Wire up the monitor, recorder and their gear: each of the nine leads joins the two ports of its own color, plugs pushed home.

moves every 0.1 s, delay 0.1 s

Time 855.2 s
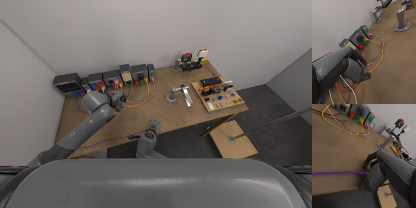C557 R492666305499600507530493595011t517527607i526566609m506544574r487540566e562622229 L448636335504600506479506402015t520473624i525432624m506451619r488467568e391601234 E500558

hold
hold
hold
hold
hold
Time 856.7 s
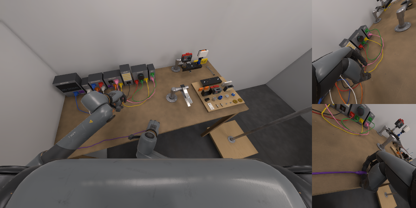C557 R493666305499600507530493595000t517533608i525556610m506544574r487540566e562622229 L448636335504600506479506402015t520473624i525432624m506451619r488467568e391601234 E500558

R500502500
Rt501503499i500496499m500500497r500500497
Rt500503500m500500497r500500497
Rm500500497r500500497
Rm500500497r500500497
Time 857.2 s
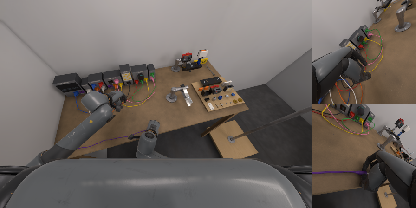C557 R492667305499600507530493595000t517533607i525555608m506544570r487540562e562622229 L448636335504600506479506402015t520473624i525432624m506451619r488467568e391601234 E500558

R500502500m500500497r500501497
hold
Rm500500497
hold
hold
R501494501t501506498i499494497r500501500
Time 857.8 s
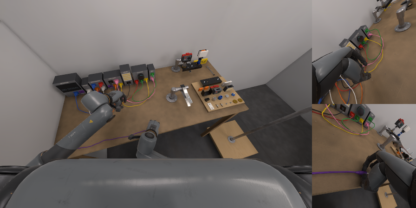C557 R492667305499600507530493595000t517533607i525555609m506544565r487541559e562622229 L448636335504600506479506402015t520473624i525432624m506451619r488467568e391601234 E500558

R503487502t502509496i499491494
R510477508t502511496i499490494r500501499
R519469514t502511496i499489494m500501499
R529469523r500501498
R534475529
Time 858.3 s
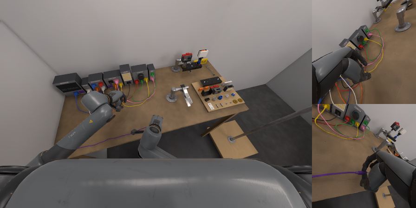C557 R499655310499600507529494595000t517535607i525554609m506545564r486542558e564621229 L448636335504600506479506402015t520473624i525432624m506451619r488467568e391601234 E500558

R531481527t503511495i499489493m500500499e514499512
R524485521
R514490512
R505495504
R501499501
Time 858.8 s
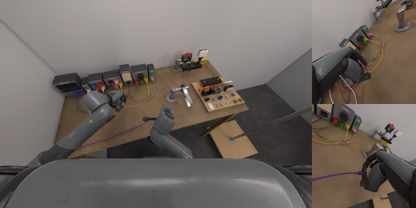C557 R511647320499600507529494595000t516535607i525554609m506545563r486543556e569621233 L448636335504600506479506402015t520473624i525432624m506451619r488467568e391601234 E500558

hold
hold
hold
B502500504
R500499500 B509500516
B518501534
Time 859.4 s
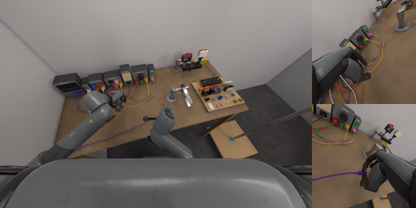C557 R511647321499600507530494595000t516535607i525554609m506545563r486543556e569621234 L448636335504600506479506402015t520473624i525432624m506451619r488467568e391601234 E500558

L499501502 B527501550
R498502503 L498502503 B532502559
B535502564
B536502565
R500499499500499500500 L499499498 B533502559
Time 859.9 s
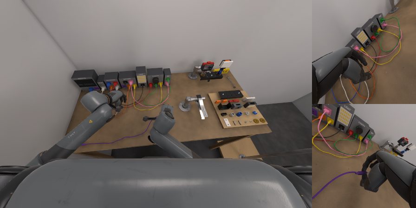C558 R511647321499600507530494595000t516535607i525554609m506545563r486543556e569621233 L448636334504600505479506402015t520473624i525432624m506451619r488467568e391600233 E500558

B527501550
R500499499500500500500 B520501535
L501499499 B511500518
R501499498
R502499498 L502499498
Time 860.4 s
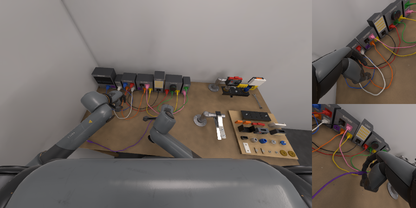C558 R511647320499600506529494596000t516535607i525554609m506545563r486543556e570621233 L448636334504600505479506402015t520473624i525432624m506451619r488467568e391600233 E500558

hold
hold
hold
R498499502500499500500 L501500501502502501500
R497496502500498500500 L503497501505505503500
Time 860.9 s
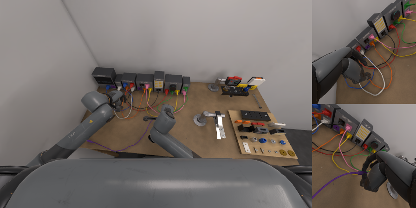C557 R512647321499600507529494595000t516535607i525554609m506545563r486543556e569621233 L448636335504600506479506402015t520473624i525432624m506451619r488467568e391601234 E500558

R495493503500496500500 L506495502510510506500
R493490506500494500500 L509495503514514508500
R489486509500492500500 L510494504516516510500
R486483511500491500500 L510494505517518510500
R484481513500489500500 L510494505518518510500
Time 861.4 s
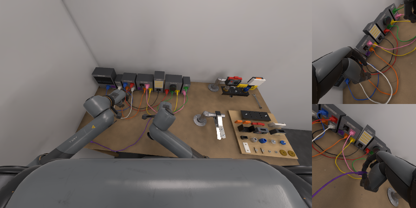C557 R508642324499600507520494598000t516535607i525554609m506545563r486543556e568621238 L451633337494596526458521412015t520473624i525432624m506451619r488467568e390599232 E500558

R482481515500487500500 L510494504518518511500
R481482517500486500500 L510494504518518511500
R481485520500485500500 L510495505518518510500
R481489522500485501500 L510498506517518510500
R481493523500485501500 L510499506518519511500
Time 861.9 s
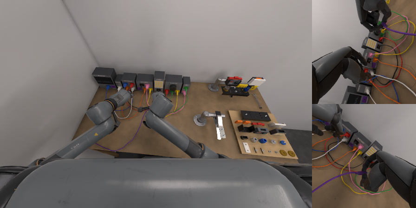C557 R498633333498600506495494600000t516535607i525554609m506545563r486543556e564621251 L457629340491580560426535442015t520473624i525432624m506451619r488467568e388596229 E500558

R481497524500485500500 L509501505518519511500
R482501524500485500500e499492527 L509504504518518510500
R483505525501486501500e500491525 L509506505518518510500
R484509525501487501500 L509507506517518511500
R485511525500487500500t504511495i499488492e500489524 L509509506518518511500
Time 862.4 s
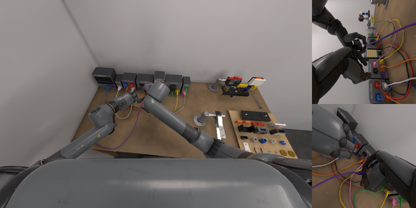C557 R488632346496600505468494594000t516535607i525554609m506545563r486543556e562617266 L463630344503553585406530484015t520473624i525432624m506451619r488467568e389598229 E500558

R486512524500488500500e502488525 L509510506518518511500
R488511520500490501500e502489520 L509510506517518511500
R490509516500492501500e502489518 L509508506517518510500
R493506512501494500500e502491514 L507507504514515508500
R496505509501495500500 L505505504511511507500
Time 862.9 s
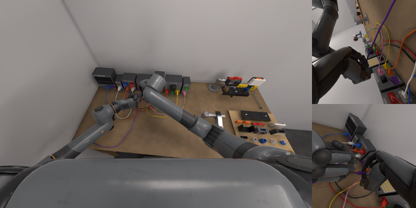C557 R480638357495600503449495586000t517535607i525554609m506545563r486543556e562611278 L468634347525525594403509524015t520473624i525432624m506451619r488467568e393602234 E500558

R498503505 L503503502506507504500
R499501502 L501501501502504502500
L500500500501501501500
hold
hold
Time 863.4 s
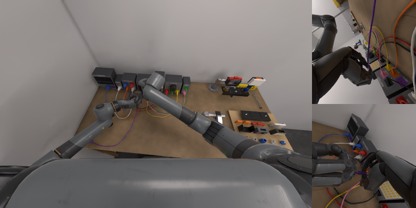C557 R478639360495600504445494583000t517535607i525554609m506545563r486543556e562609281 L470635348535516592407499536015t520473624i525432624m506451619r488467568e393603238 E500558

hold
hold
R500500500500499500500
L501500501
L504503503502502499500
L508505506505504497500
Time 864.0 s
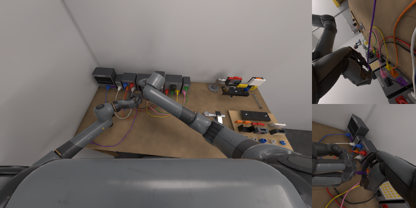C557 R478639360495600504444494583000t517535607i525554609m506545563r486543556e562609281 L470635348535516592407499536015t520473624i525432624m506451619r488467568e393603238 E500558

L512507511506505497500
L513506514505504498500
L509504510503502499500
L504502504501501499500
hold
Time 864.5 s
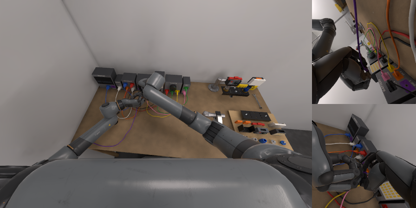C557 R478639360494600504444494583000t517535607i525554609m506545563r486543556e562609281 L476638353542506591409500542015t520473624i525432624m506451619r488467568e400608243 E500558

hold
hold
hold
Lt499490500i499508500
Lt500487499i499515495
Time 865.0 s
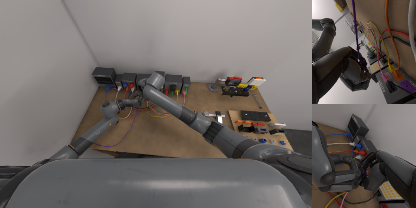C557 R478639360494600504444494583000t517535607i525554609m506545563r486543556e562609281 L476638353542506591409500542015t520473624i525432624m506451619r488467568e401609244 E500558

Li499515495
Li499515494
Lt501493499i499514494m500499501
Lt501489498i499514494m500498501
Lt502485497i499514494m500497501
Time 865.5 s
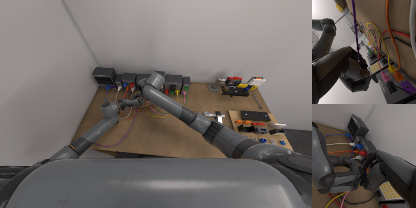C557 R478639360494600504444494583000t517535607i525554609m506545563r486543556e562609281 L477638353542506590409500542001t520464624i525441622m506452619r488467568e401609244 E500558

Lt502482495i499514494
Lt502480493i499514493
Lt503479491m500499500
hold
hold
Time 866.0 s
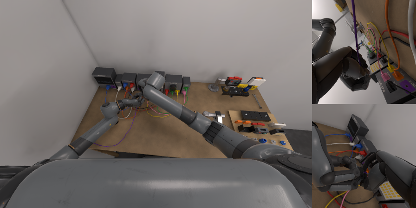C557 R478639360494600504444494583000t517535607i525554609m506545563r486543556e562609281 L476638353542506591409500542000t520461624i524443621m506450620r488467568e401609244 E500558

R500500500t502505498i500494496
R500499500t501500500i500499500 L501498500
Rt500499500i500501500
R500499500t500499500i500502500 L500498500
R500499499t500498500i500502500 L500498500
R500497500t500498500i500503500 L500498500
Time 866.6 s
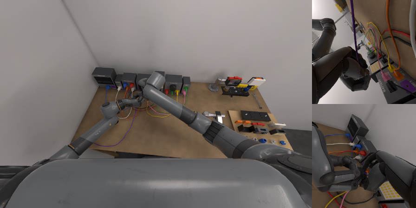C557 R479638360494600504444494583001t517533607i525555609m506545563r486543556e562609281 L476638353542506591409500542000t520461624i524443621m506449619r488467568e401608244 E500558

R503490501t500491501i501512500m500499504r500498504
R510481500t501485501i502518499m500500506r500497506
R526475489t500489501i501513499m500500506r500497507 Lt501499499m500502500
R540474476t500497499i500505500m500500506r500499506 Lt501498499m500504500
R539481465m500500505r500500504 Lt501496498m500505500
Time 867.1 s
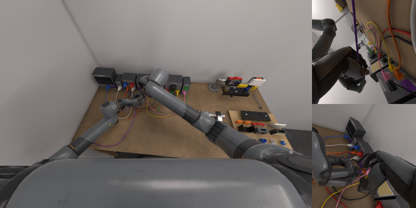C558 R484631358494600504444494583022t518520608i526571608m506545569r487540562e567609280 L476638353542506591409500542000t520462624i524444621m506450619r488467568e401608244 E500558

R530490461m500499504 L501500500500500501500t502489496
R516497473t500501500i500499500m500500503r500500501 L497503502500498504500t502483494m500500501
R506500488r500500501 L493508506500495508500t502478492m500496501
R500501497m500500501 L488515511500490515500
R499501500 L485521516500486522500
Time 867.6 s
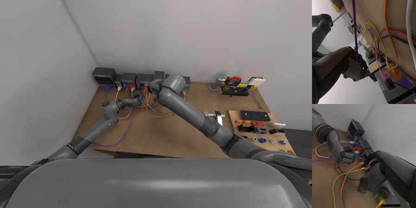C557 R497626344494600504444493583020t517521608i526571609m506544575r487540566e579612269 L475639355538509592408494539000t520465624i524448620m506453620r488467568e399608245 E500558

R500501500 L483525519500485525500
L483526521500485524500
R501501500 L488525525500489517500
L494522526500493510500
L498515518499497505500
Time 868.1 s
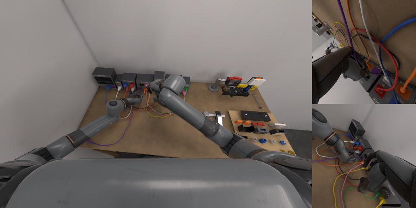C557 R497626344495600504444494583019t517522608i526571609m506544575r487540567e579612269 L466653366509518598411457516000t520463624i524446620m506451620r488467568e396603255 E500558

R500500500 L500507508499499502500
R500500499
L500500499
hold
hold
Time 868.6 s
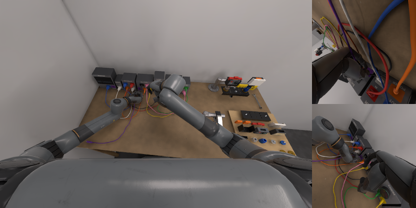C557 R497626344495600504444494583019t517522608i526571609m506544575r487540567e579612268 L466658371505519598413453514000t520463624i524446620m506451620r488467568e399603260 E500558

hold
R500500500 L501501501501501500500
L502502502503501499500
L503502502503501499500
L503501502503502499500
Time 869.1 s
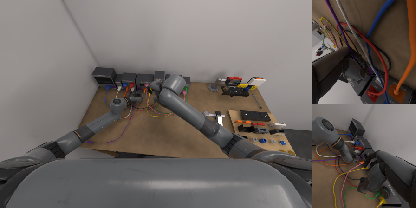C557 R497626344495600504444494583019t517522608i526571609m506544575r487540567e579612268 L466658371506517598413453514000t520463624i524446620m506451620r488467568e401606258 E500558

L502502502503502500500
L502502502503501500500
L501501503
L501500503
L501499504
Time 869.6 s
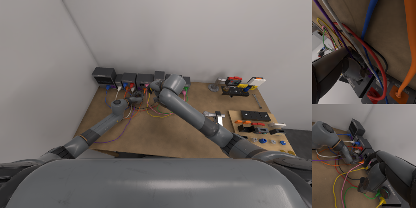C557 R497626344495600504444494583019t517522608i526571609m506544575r487540567e579612268 L467659372509512599413453513000t520463624i524446620m506451620r488467568e406610255 E500558

L501500504
L500500504
L500500504
hold
hold
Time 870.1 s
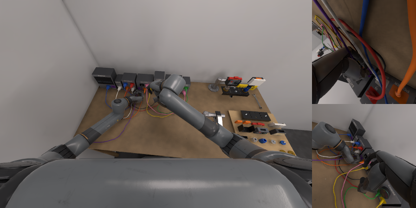C557 R497626344495600504444494583019t517522608i526571609m506544575r487540567e579612269 L468659374509512599413453513000t520463624i524446620m506451619r488467568e407610257 E500558

L501500502
hold
hold
L502500503
L503501503
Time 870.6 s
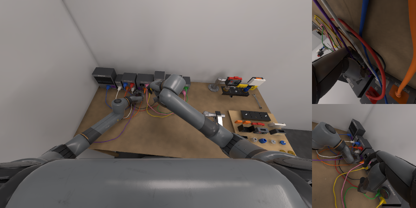C557 R497626344495600504444494583019t517522608i526571609m506544575r487540567e579612269 L468659374509512599413453513000t520463624i524446620m506451619r488467568e407610257 E500558

L503502503
L502502504t501494499
L502501506t501491499
L502500507t501488498m500501500
L502500507t501481495m500499501
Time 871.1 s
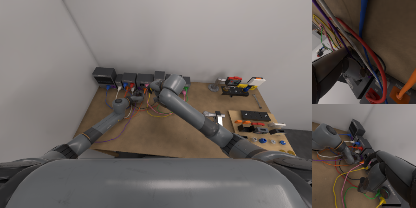C557 R497626344495600504444494583019t517522608i526571609m506544575r487540567e579612269 L469659375509512599413453513000t520466625i524449619m506452619r488467568e409611258 E500558

L501500508t501476492m500497502
Lt502472489m500496503
hold
hold
hold
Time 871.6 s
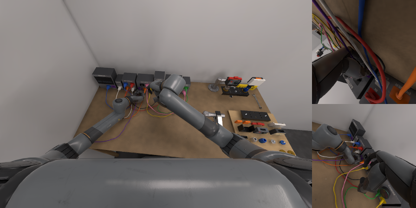C557 R497626344495600504444494583019t517522608i526571609m506544575r487540567e579612269 L469659376509512599413453513000t521463625i524447619m506450620r488467568e409611259 E500558

R501501502 Lt499496498m500501500
L502500507t499494497m500502499
L502500508t498491495
L501499509t498484493
L501499511t499478491m500498501
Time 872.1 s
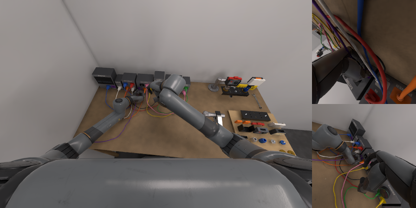C557 R497626344495600504444494583019t517522608i526571609m506544575r487540567e579612269 L469660376509512599413453514000t520467624i524450618m506453618r488467568e409611259 E500558

L501499512t499473489m500496503
L501499513
L501499514
L502499514t504477490
L501499514
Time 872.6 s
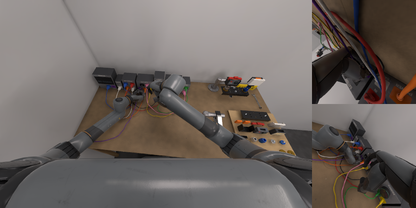C557 R497626344495600504444494583019t517522608i526571609m506544575r487540567e579612269 L469660378510512599413453514000t520464623i524448619m506450619r488467568e410611261 E500558

hold
hold
Lt501477490
L501499510t500477490
L501499507
L500499504
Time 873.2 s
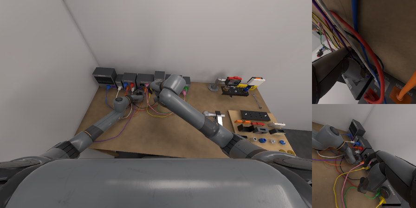C557 R497626344495600504444494583019t517522608i526571609m506544575r487540567e579612270 L469660378510512599413453515000t521463623i524447619m506450620r488467568e410611261 E500558

L500499502
L500499502
R499500500 L500499502
R499500500
hold
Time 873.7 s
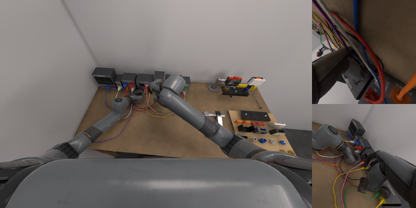C557 R497626344494600504444494583019t517522608i526571609m506544575r487540567e579612269 L469659376509512599413453514000t521462623i524446620m506449620r488467568e409611259 E500558

Lt501498498i501493502m500505496
Lt500513500i501490502m500509493
L500500502t501516499i501490501m500511492
Lt499518499i501490501m500512491
Lt499504500i500495501m500504498
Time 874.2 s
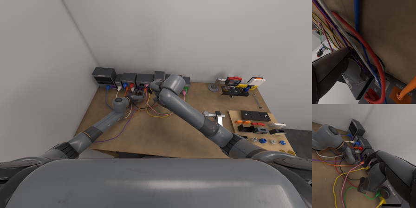C557 R497626344494600504444494583019t517522608i526571609m506544575r487540567e579612269 L469659377509512599413453514010t521474622i525437621m506457614r488467568e409611259 E500558

Lt499495501i500499501m500496503
Lt500491501i500502500m500493506
Lt500493501i499504500m500494504
Li500504500m500493504
Li500501500m500492505
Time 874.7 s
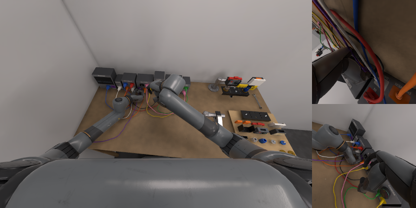C557 R497626344495600504444494583019t517522608i526571609m506544575r487540567e579612269 L469659377509512599413453514008t521471623i525436622m506455616r488467568e409611259 E500558

R501500500 L501500500i500499500m500491505
Lm500493504
Lm500497501
Lm500501499
L502500499m500505496
L501500493m500508494
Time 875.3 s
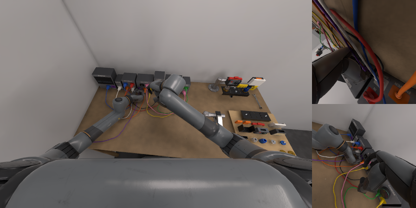C557 R497626344495600504444494583019t517522608i526571609m506544575r487540567e579612268 L469659377509512599413453513010t521469623i525436622m506449620r488467568e409611259 E500558

L500498487m500507495
L499492480t500501500i500501501m500501500
L497483475t500502500m500497502
L497471471i500503501m500496503
R499500500 L497460469500500498500i500502501
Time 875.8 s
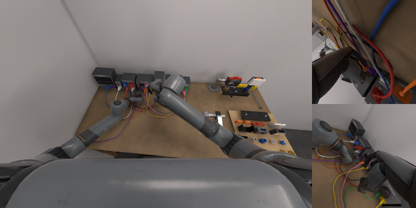C557 R497626344494600504444494583019t517522608i526571609m506544575r487540567e579612268 L468655369509512599413453513007t521470623i525437623m506456616r488467568e402608254 E500558

L502458463499498492500t500501500i500501501
L508462458499495485500i500500501
L513471452498493479500t500501501
L514482450498491476500
L512492456499491478500
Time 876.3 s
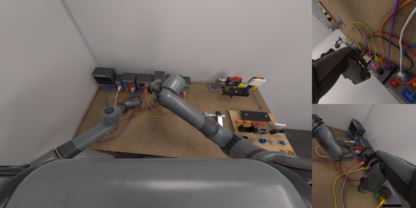C557 R497627344494600504444494583019t517522608i526571609m506544575r487540567e579612268 L470636347505514599404472509010t520472623i525438624m506453617r488467568e392602236 E500558

L508499466499492483500
R501500501 L504502480499495490500
L502502492500498495500
hold
hold
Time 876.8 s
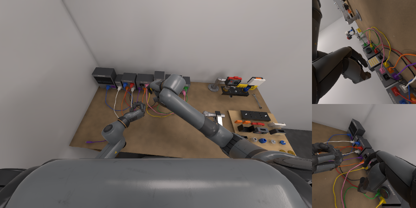C557 R497626344494600504444494583019t517522608i526571609m506544575r487540567e579612269 L473633332497516599400499498010t520472624i525438625m506453617r488467568e414610207 E500558

hold
hold
hold
R499500500 L499500500
B499500507
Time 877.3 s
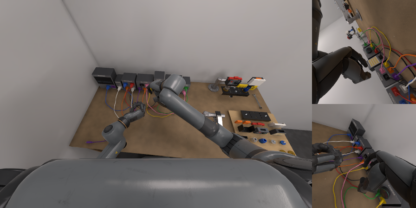C557 R497626344494600504444494583019t517522608i526571609m506544575r487540567e579612269 L474633332497516599400499497010t520472624i525438625m506453617r488467568e415610207 E500558

B498500519
B497500535
L499500499 B496500548
R498500499 B495500558
B494500566
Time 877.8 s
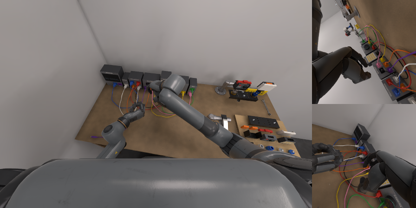C557 R497626344494600504444494583019t517522608i526571609m506544575r487540567e578612268 L473634332497516599400499497010t520472624i525438625m506453617r488467568e415610206 E500558

L499500499500499500500 B493500570
B493500573
B494500572
B494499570
B494500564
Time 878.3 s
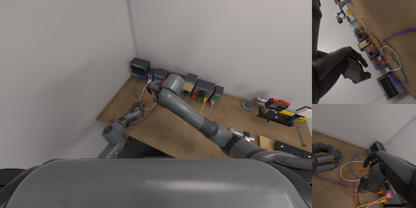C557 R497626344495600504444494583019t517522608i526571609m506544575r487540567e578612269 L473634332496516599400499497010t520472624i525438625m506453617r488467568e416610206 E500558

B495500555
B496500544
B497500532
L502500501 B499500518
R502500501
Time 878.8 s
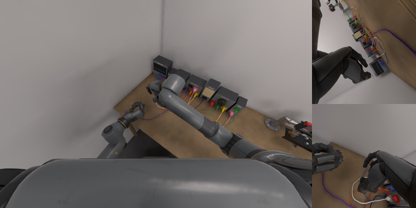C557 R497626344495600504444494583019t517522608i526571609m506544575r487540567e579612269 L473634332497516599400499497010t520472624i525438625m506453617r488467568e416610206 E500558

L501500501500501500500
hold
hold
hold
R500501500 L500501500
